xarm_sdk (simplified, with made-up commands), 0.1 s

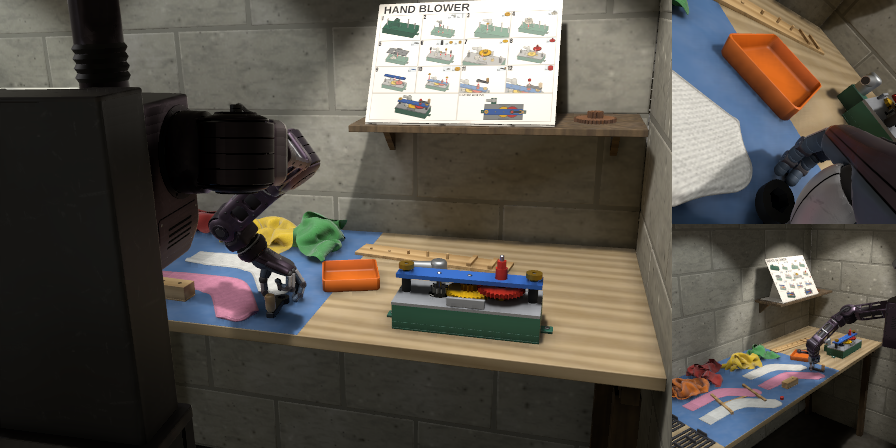R 541 -43 12, 0 0 -100, 38 -92 0, 43, tips 13 11 104, 20 67 105, 5 67 105, -8 34 55, -18 32 50. Base. Camera -730 -497 579, 93 24 -29, 24 -97 -4
arm.set_servo_cartesian([541.0, -43.2, 11.9, 179.9, 0.2, 22.4])
arm.set_gripper_position(456)
arm.move_thumb(12.6, 11.4, 104.3)
arm.move_index(20.2, 67.2, 104.9)
arm.move_middle(4.9, 67.2, 104.9)
arm.move_ring(-8.0, 34.0, 55.5)
arm.move_little(-17.5, 32.4, 50.4)
base.move(0.0, 0.0, 0.0)

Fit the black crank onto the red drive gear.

arm.set_servo_cartesian([541.0, -42.7, 11.0, 179.9, 0.1, 22.3])
arm.set_gripper_position(459)
arm.move_thumb(12.8, 11.1, 104.3)
arm.move_index(20.2, 67.3, 105.0)
arm.move_middle(4.9, 67.3, 104.9)
arm.move_ring(-8.1, 34.0, 54.8)
arm.move_little(-17.3, 32.3, 50.5)
